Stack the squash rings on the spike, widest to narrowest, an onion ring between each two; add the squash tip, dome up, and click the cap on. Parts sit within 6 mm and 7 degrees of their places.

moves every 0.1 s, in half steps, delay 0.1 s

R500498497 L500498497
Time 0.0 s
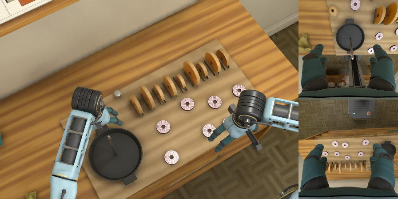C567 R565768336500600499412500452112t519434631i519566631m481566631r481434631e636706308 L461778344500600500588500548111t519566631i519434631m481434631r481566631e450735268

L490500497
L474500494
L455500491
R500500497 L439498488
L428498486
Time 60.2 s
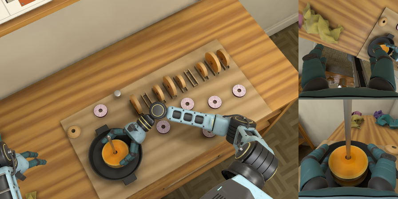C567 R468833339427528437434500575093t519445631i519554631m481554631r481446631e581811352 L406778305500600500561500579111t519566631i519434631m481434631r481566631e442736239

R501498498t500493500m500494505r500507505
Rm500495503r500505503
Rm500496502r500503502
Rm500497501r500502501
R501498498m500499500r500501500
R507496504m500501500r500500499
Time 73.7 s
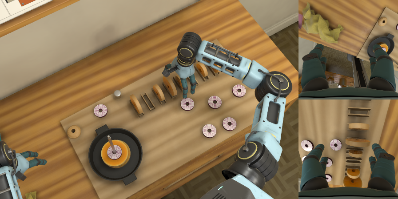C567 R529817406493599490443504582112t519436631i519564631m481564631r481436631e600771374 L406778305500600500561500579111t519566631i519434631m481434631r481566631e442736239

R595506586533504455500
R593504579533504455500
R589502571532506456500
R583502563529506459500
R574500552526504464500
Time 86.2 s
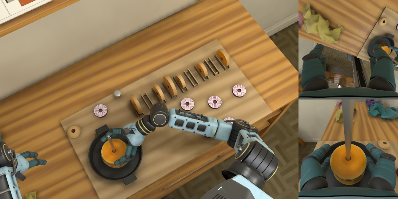C567 R467827338424546454448499585084t519450631i519550631m481551631r481449631e582815346 L406778305500600500561500579111t519566631i519434631m481434631r481566631e442736239

Re466528435
hold
hold
hold
Rm500468497r500532498
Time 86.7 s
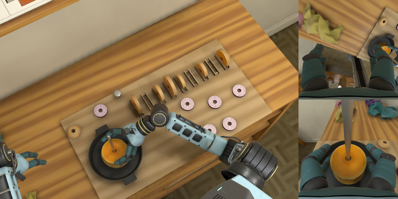C567 R467827338424547454448500586084t519450631i519550631m481551631r481449631e577821333 L406778305500600500561500579111t519566631i519434631m481434631r481566631e442736239

hold
Rt500495500i500506500m500472500r500527501
Rt500487500i500516499m500482505r500518506
R503500500i500516500m500484507r500515507
Rt500489500m500489507r500511507
R503498500m500491505r500508505
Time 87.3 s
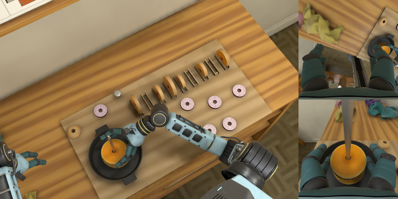C567 R467827338424547455448500586107t519439631i519562631m481552634r481448634e577821333 L406778305500600500561500579111t519566631i519434631m481434631r481566631e442736239

R501500498i500501500m500494503r500506503
Rm500496501r500504501
Rm500499500r500503500
Rm500501499r500501499
R506498502m500503499r500498499
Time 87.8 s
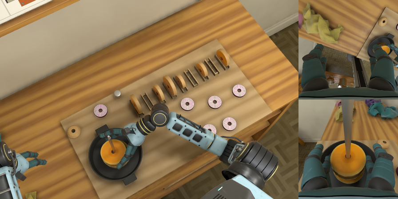C567 R467827338424547455448500586112t519433631i519566631m481554636r481445636e577821333 L406778305500600500561500579111t519566631i519434631m481434631r481566631e442736239

R515496507m500505498r500496498
R531492516m500507497r500495498
R546486523m500509496r500492497
R561480534m500508497r500492497
R577476542
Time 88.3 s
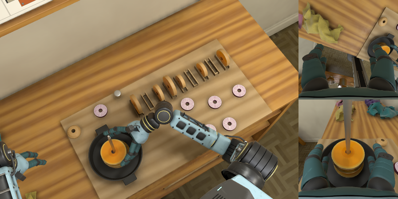C567 R472826341424547455449499586112t519433631i519566631m481562633r481439633e580820333 L406778305500600500561500579111t519566631i519434631m481434631r481566631e442736239

R593482551498508499500m500503499
R610494559500518497500
R621506564500532497500e597488457
R629516568501540496500e601486437
R632520568501546496500e596484422
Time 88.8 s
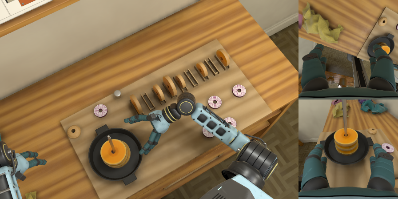C567 R491824352420547463458500591112t519433631i519566631m481566631r481434632e594819332 L406778305500600500561500579111t519566631i519434631m481434631r481566631e442736239

R632522571500550494500
R631520575500552494500
R630518579500554494500
R626514587501554496500
R619510591501554496500
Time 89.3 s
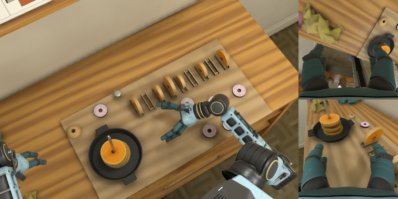C567 R516828368414549491491501600112t519433631i519566631m481566631r481434632e611815317 L406778305500600500561500579111t519566631i519434631m481434631r481566631e442736239

R607508594502554494500
R591508596502552494500
R570508591501546496500
R549508578500538497500
R530504554500528497500
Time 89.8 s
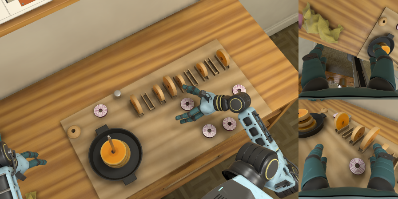C567 R534830387417552520523500597112t519433631i519566631m481566631r481434632e615813309 L406778305500600500561500579111t519566631i519434631m481434631r481566631e442736239

hold
R508500512
hold
hold
hold
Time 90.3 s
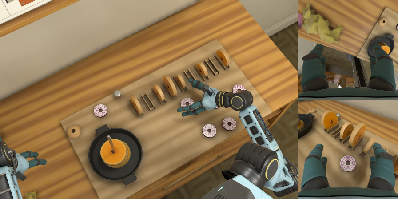C567 R537830393420553528533500595112t519433631i519566631m481566631r481434632e614813309 L406778305500600500561500579111t519566631i519434631m481434631r481566631e442736239

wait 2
R500508497t500511500i500489500m500489500r500510500
R498520496t500512500i500488500m500488500r500512500
R498536496t500510499i500489499
R498546496t500509499i500490499m500490499r500509499
R500546497t500511499i500489499m500490499r500510499
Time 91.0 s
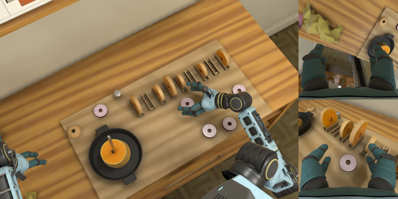C567 R536834392420553528533500594093t519446631i519554631m481555632r481445632e614814309 L406778305500600500561500579111t519566631i519434631m481434631r481566631e442736239

R500542497t500510500i500490500m500490500r500510500
R501530498t500504500m500494500r500506500
R501520498t500503500m500496500r500504500
Rt500505500i500493500m500493500r500506500
Rt500511499i500484499m500485499r500515499
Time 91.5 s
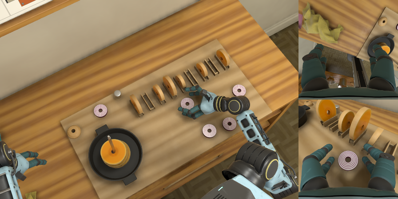C567 R536841392420553528533500594071t519456631i519544631m481544631r481456631e612814307 L406778305500600500561500579111t519566631i519434631m481434631r481566631e442736239

Rt500499500i500501500m500500499r500501500
Rt500496500i500505500m500504500r500497500
Ri500508500m500508500
Rt500498500
Rt500507500i500493500m500493500r500506500
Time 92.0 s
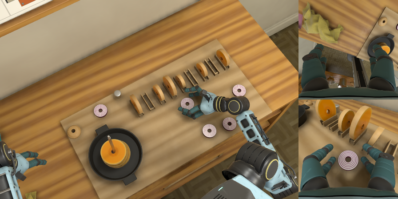C567 R536841392420553528533500594069t519457631i519542631m481542631r481458631e612814307 L406778305500600500561500579111t519566631i519434631m481434631r481566631e442736239

R501500498t500512500i500488500m500488500r500511500
Rt500512500r500511500
Rt500504499r500507499
Rt500508498i500486497m500484497r500515497
Rt500512497i500479494m500476494r500523494
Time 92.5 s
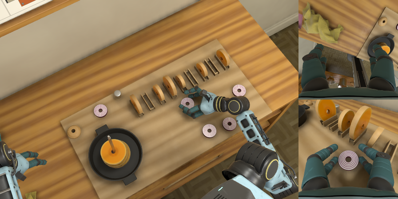C567 R536841392420553528533500594047t519468630i519531631m481535631r481466631e612814307 L406778305500600500561500579111t519566631i519434631m481434631r481566631e442736239

Rt500513497i500480494m500475494r500524494
Rt500496502i500508502m500496500r500502500
R501498498m500496501
R501492498r500503500
R501482498m500495500r500504500
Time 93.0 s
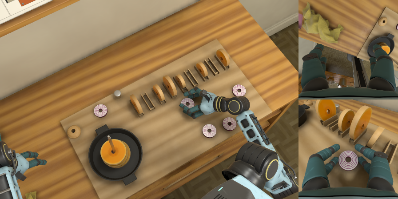C567 R536841392420553528533500594038t519472631i519526630m481533631r481467631e612814307 L406778305500600500561500579111t519566631i519434631m481434631r481566631e442736239

R501464498m500494500r500505500
R500446497m500493499r500506500
R487428494502494501500r500507500
R471416488502490501500m500492499r500508500
R452408483502484501500r500509499
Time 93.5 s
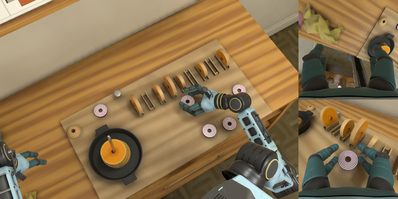C567 R535832392419553527532500595044t519470631i519530631m481533632r481466632e613814309 L406778305500600500561500579111t519566631i519434631m481434631r481566631e442736239

R436402477500478500500m500492499
R421398472500474500500m500491499r500510499
R411396466500470500500r500510498
R406396459500468500500m500490498r500511498
R401396452500466500500r500511498
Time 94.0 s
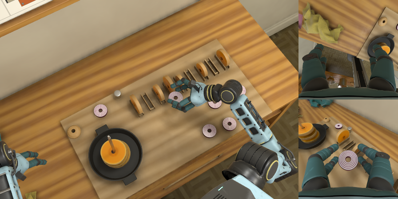C567 R521813387416553514517500599044t519470631i519530631m481533632r481467632e613813322 L406778305500600500561500579111t519566631i519434631m481434631r481566631e442736239

R402400445500466500500m500489498r500511498
R403402438502466501500m500488498r500512498
R404406431502466501500r500512497e433474603
R405408424500466503500r500513497
R407412415499468502500m500487497
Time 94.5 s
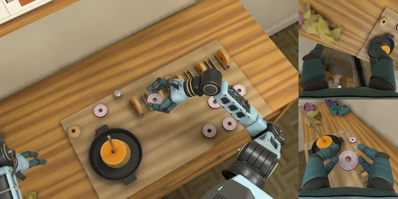C567 R502794376416554495494500600044t519470631i519530631m481533631r481468631e604809344 L406778305500600500561500579111t519566631i519434631m481434631r481566631e442736239

R408414411499472502500r500513497
R409420406500474503500m500486497r500514497
R410424402500476503500
R413434399500478503500m500486497
R415442399500480503500m500485497r500515497
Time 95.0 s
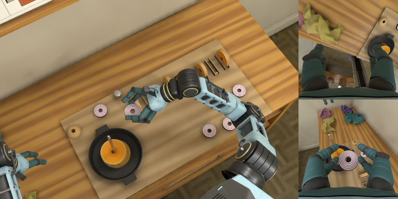C567 R483779358418553480476500597044t519470631i519530631m481532631r481468631e586802360 L406778305500600500561500579111t519566631i519434631m481434631r481566631e442736239

R422458407499482502500
R431474415499484502500m500484497r500516497
R443492431500488503500
R457506445500490503500r500517497
R473510464m500483497
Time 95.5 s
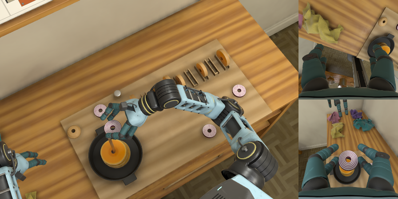C567 R469773342420553472466500594044t519470631i519530631m481532631r481468631e567798364 L406778305500600500561500579111t519566631i519434631m481434631r481566631e442736239

hold
Rr500518496
Rm500482497
hold
Rm500482496r500519496
R503500497
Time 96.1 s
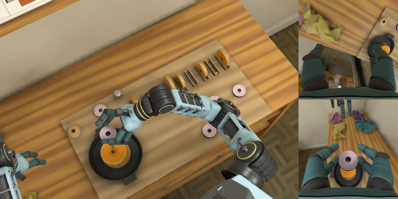C567 R467774338421553470464500593044t519470631i519530631m481532631r481468631e564799363 L406778305500600500561500579111t519566631i519434631m481434631r481566631e442736239

R503504497m500481496
R500512497r500520496
R500520497
R501528498m500480495r500521495
R501538498
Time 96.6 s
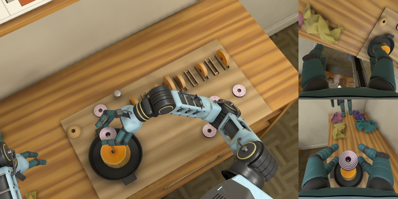C567 R466776338421553470464500593044t519470631i519530631m481532631r481468631e565800362 L406778305500600500561500579111t519566631i519434631m481434631r481566631e442736239

R501550498
R501564498r500521495
R503578500m500479495r500522495
R503592500
R501606498
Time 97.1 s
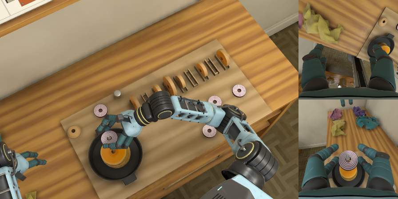C567 R466788338420553470464500593044t519470631i519530631m481532631r481468631e571804359 L406778305500600500561500579111t519566631i519434631m481434631r481566631e442736239

R503614497r500522494
R503618497501500498500m500478494r500523494
R504614498
R503606500
R504590498
